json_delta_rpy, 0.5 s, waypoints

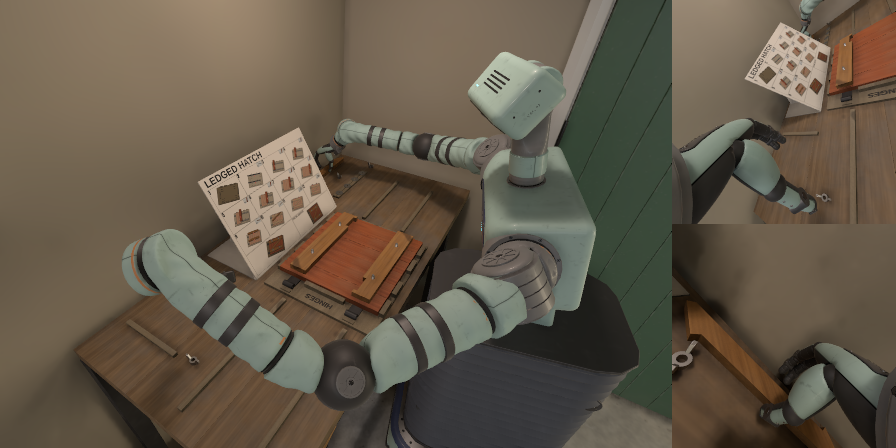R 676 -503 34, 3 -1 -100, 98 -22 3, 41, tips 13 11 104, 17 68 105, 3 62 105. L 614 356 213, 1 -1 -100, -58 82 -1, 74, tips 12 4 104, 18 -82 105, 3 -83 105. Base. Camera 249 704 713, 23 -76 -60, -95 -30 1

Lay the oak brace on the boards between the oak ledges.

{"right": {"position": {"x": 6.1, "y": -1.4, "z": -24.9}, "rotation": {"roll": 0.6, "pitch": 1.9, "yaw": 0.2}, "grip": 0.38, "thumb": {"thumb_x": 0.0, "thumb_y": 6.1, "thumb_z": 0.3}, "index": {"index_x": 0.0, "index_y": -6.1, "index_z": 0.3}, "middle": {"middle_x": 0.1, "middle_y": -4.2, "middle_z": 0.4}}, "left": {"position": {"x": 4.8, "y": -1.8, "z": -2.1}, "rotation": {"roll": 0.1, "pitch": 0.3, "yaw": 0.0}, "thumb": {"thumb_x": 0.1, "thumb_y": 0.0, "thumb_z": 0.0}, "middle": {"middle_x": 0.0, "middle_y": -0.2, "middle_z": 0.0}}, "base": {"forward": 0.2, "left": -0.1, "turn_left": 0.0}}
